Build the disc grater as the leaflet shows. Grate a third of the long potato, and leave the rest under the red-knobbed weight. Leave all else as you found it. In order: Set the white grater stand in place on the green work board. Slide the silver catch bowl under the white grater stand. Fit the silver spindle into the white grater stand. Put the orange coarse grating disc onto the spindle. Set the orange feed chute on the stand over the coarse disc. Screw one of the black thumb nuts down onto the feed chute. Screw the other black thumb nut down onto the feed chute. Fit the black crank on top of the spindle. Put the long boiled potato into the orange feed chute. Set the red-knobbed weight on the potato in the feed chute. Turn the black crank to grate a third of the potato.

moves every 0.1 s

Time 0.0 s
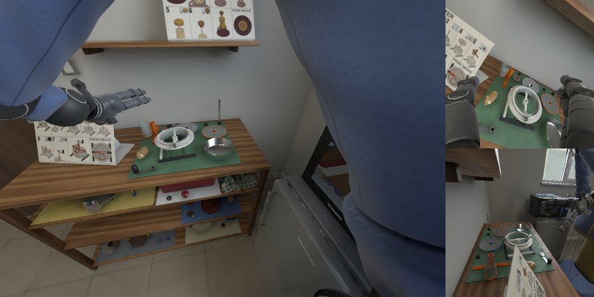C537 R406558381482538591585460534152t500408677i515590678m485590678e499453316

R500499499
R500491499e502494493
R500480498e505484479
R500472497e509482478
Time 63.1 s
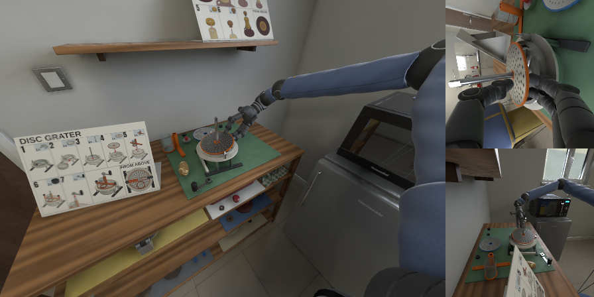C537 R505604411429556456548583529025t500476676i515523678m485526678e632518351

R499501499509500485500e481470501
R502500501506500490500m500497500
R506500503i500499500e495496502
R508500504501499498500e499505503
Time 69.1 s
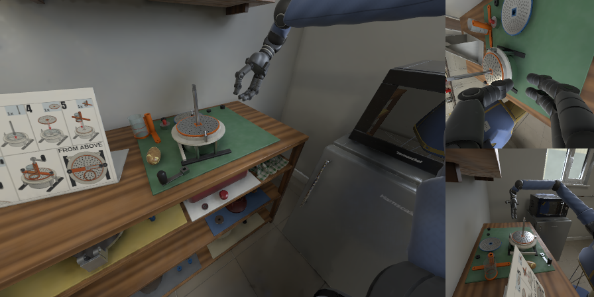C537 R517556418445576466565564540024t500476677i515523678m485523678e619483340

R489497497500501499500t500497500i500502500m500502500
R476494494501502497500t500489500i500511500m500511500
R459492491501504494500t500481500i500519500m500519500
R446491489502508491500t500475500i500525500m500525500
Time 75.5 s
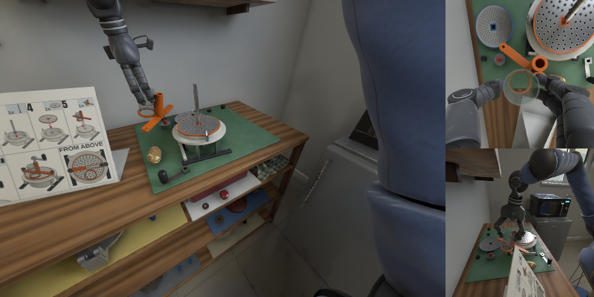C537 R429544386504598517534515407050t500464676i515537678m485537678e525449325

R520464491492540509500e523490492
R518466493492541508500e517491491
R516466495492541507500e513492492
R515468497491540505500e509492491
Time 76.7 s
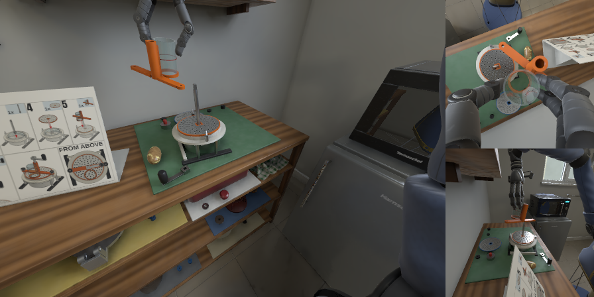C537 R458510385487597481401487500050t500464676i515537678m485537678e545438313

R540493501487538495500e520497497
R539499499488532495500e524499499
R534504497490526495500e524502502
R524507496493518496500e521503504
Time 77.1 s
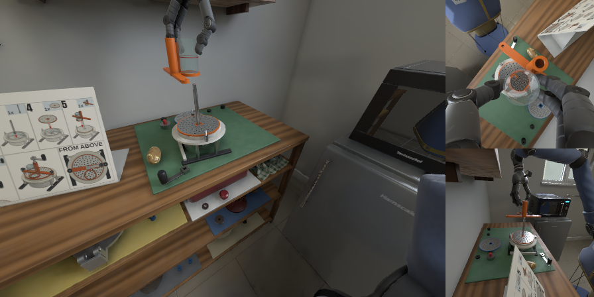C537 R474510384483594472411497546050t500464676i515537678m485537678e558438313

R515507496496510497500e517503503
R507504496498504498500e508502500
hold
hold
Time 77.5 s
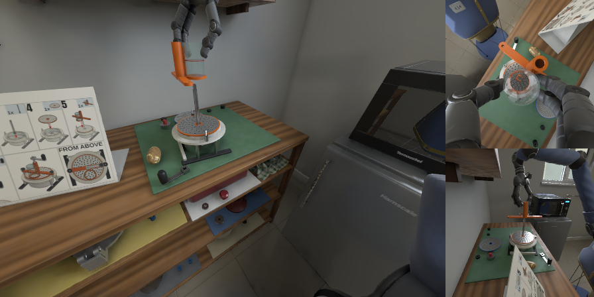C537 R477512383483594470414500551050t500464676i515537678m485537678e563438313

hold
R499499499500500500500
hold
R504500500
R511501501502501500500
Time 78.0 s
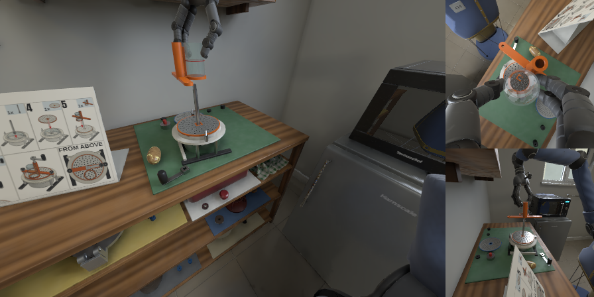C537 R477513384483594470414500551050t500464676i515537678m485537678e563438313

R518503502503502499500
R522504503503502499500
R517505503502502499500
R508506501
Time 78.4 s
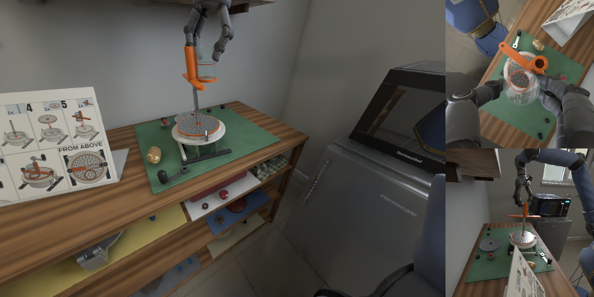C537 R486515386483595475416499554050t500464676i515537678m485537678e572439313

R501508500501501500500
R499508499
R500510499
R499514498
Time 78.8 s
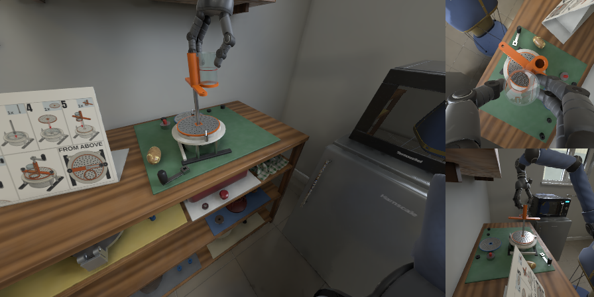C537 R487520386483595475416499555050t500464676i515537678m485537678e577442317

R499522498e513512514
R500531499
R499538498
R500540499
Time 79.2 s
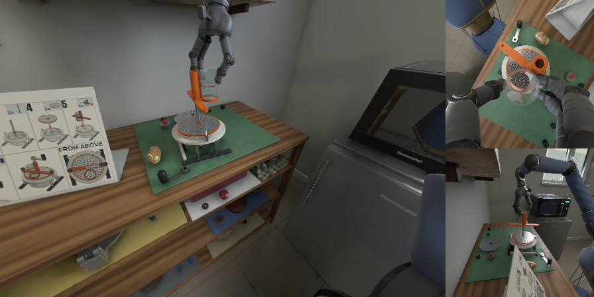C537 R487531386483595475416499554050t500464676i515537678m485537678e585450325

R500535499
R499528498e510515515
R499518498e506509509
R499506498e502505505
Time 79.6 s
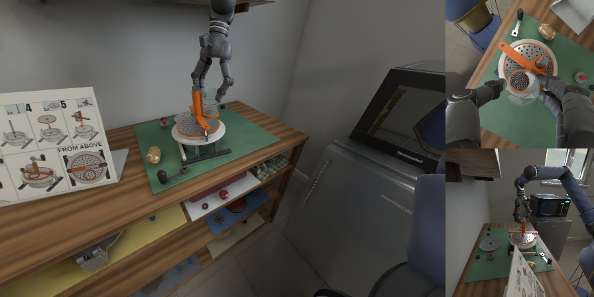C537 R486547385483595475416499554050t500464676i515537678m485537678e590457331

Re500503503
hold
hold
R499499499
R499502499
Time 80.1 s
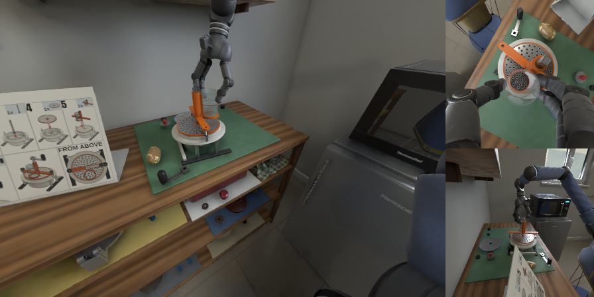C537 R487547386483595475416499554050t500464676i515537678m485537678e590457332

R499504498
R499504498
R499504499
R500504499
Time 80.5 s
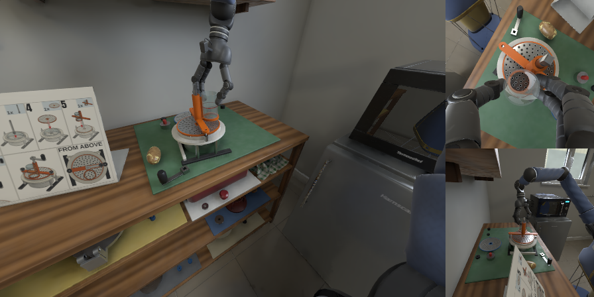C537 R486550386483595475416499554050t500464676i515537678m485537678e591458333

R500504499
R499504498
R499504498
R499504499
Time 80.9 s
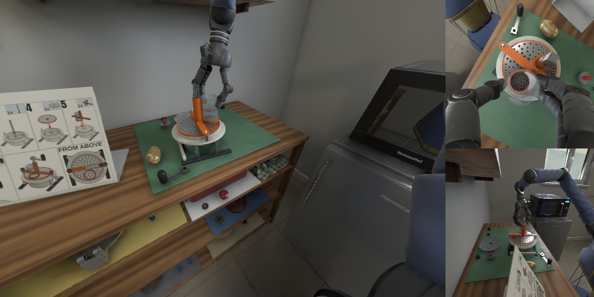C537 R486552385483595475416499554050t500464676i515537678m485537678e592460334

R499503499
hold
hold
R499500499500500499500t500517496i500486497m500485497
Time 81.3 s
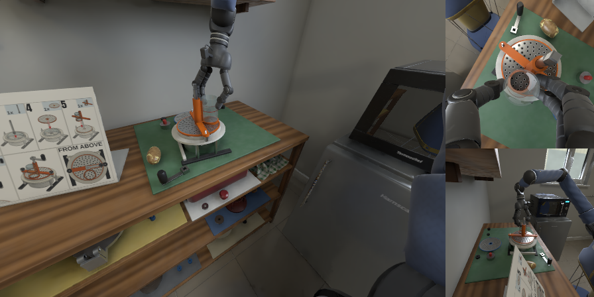C537 R486553385483595476416499554050t500464676i515537678m485537678e592461335

Rt500506499i500495499m500495499
R499499498t500499500i500501500m500501500
Rt500498500i500502500m500502500
Rt500497500i500503500m500503500
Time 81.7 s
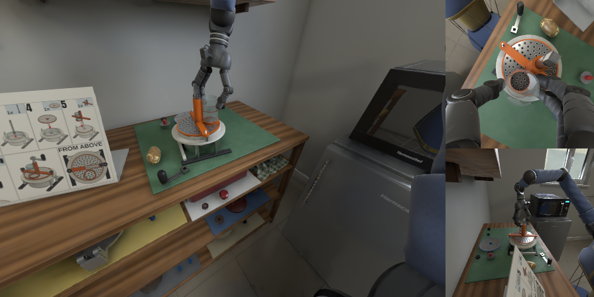C537 R486553385483596476416499554054t500462676i515538678m485539678e591460335

Rt500497500i500504500m500504500
Rt500491500i500508500m500509500
Rm500506500
hold
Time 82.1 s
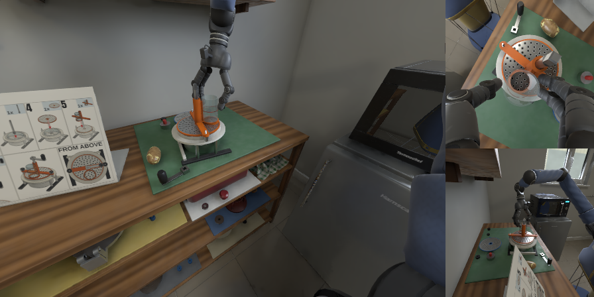C537 R486554385483595475416499554070t500453676i515546678m485546678e591460335

Ri500502500
R499497499
R499488499
R499477499
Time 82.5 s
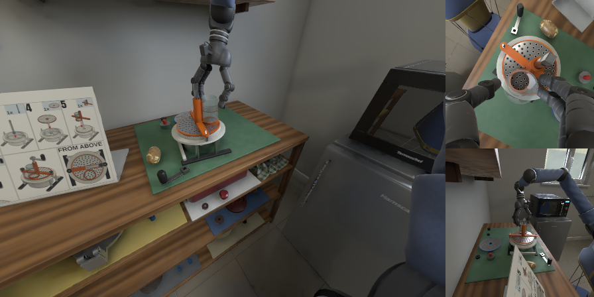C537 R486550385483595475416499554072t500452676i515546678m485546678e591459334

R499465498e490483485
R501460501501499500500e485478480
R511469514502496500500
R523486529503492500500t500504500i500496500m500496500
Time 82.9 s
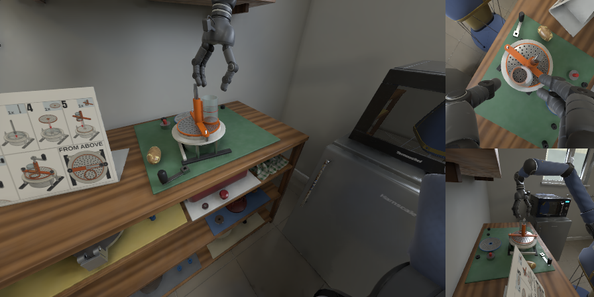C537 R489537389483596476415498552072t500452676i515546678m485546678e586451327

R531509537504488501500t500512500i500488500m500488500e493502505
R534528538505486501500e504513516
R534539536506485500500t500503500i500499500m500499500e509519520
R531543532507484500500t500506499i500495499m500495499e512523523
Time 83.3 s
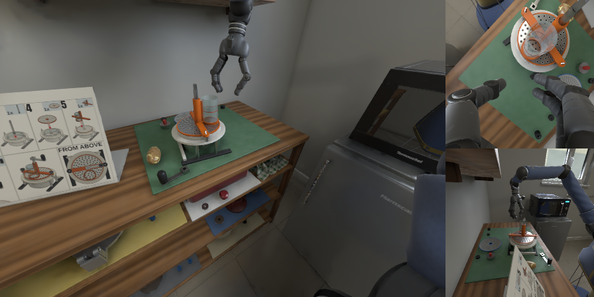C537 R505550407486597480405493530054t500461676i515538678m485538678e586455330

R524548531507482500500t500502500i500497500m500497500e510527526
R514550530508479500500t500504501e506530529
R494550528509477500500t500500501i500500501m500500501e496534534
R474546525508476500500t500510498i500493499m500493499e481530533
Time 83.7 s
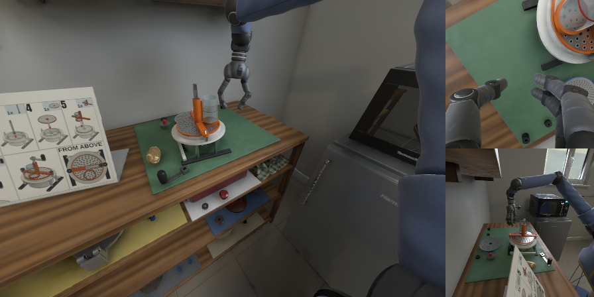C537 R508571420491599486401490497047t500465677i515535678m485535678e587467343

R456536520508478499500t500501500i500498500m500498500e466523530
R444525515507481499500t500507499i500494499m500495499e459522529
R438516511506484499500t500496501i500501501m500501501
R436511510505486500500t500497501
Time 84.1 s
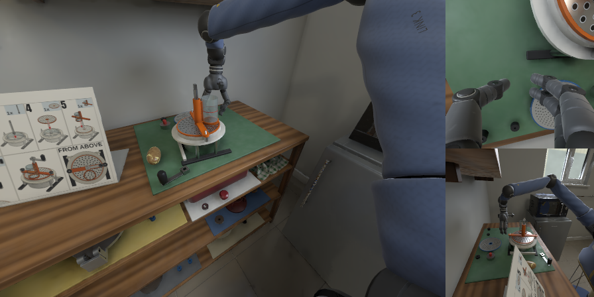C537 R484582428495600492405493469039t500469676i515531678m485531678e569475354

R434507508504488500500m500502501
R434504508504489499500e436509507
R434502507503490499500i500501500e433509503
R434501507503491500500e433511500
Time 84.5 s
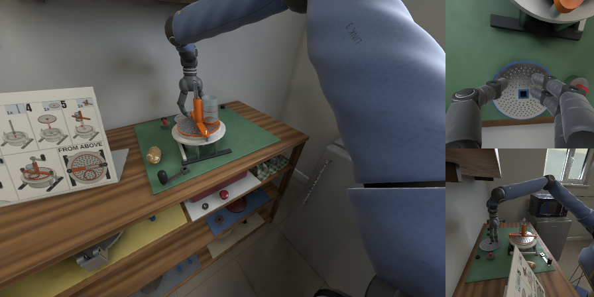C537 R456584432498600495412496454043t500466677i515532678m485532678e541478356

R434500507503491500500
R435498507503491500500
R437498507503491500500
R443499506503492499500e433528492
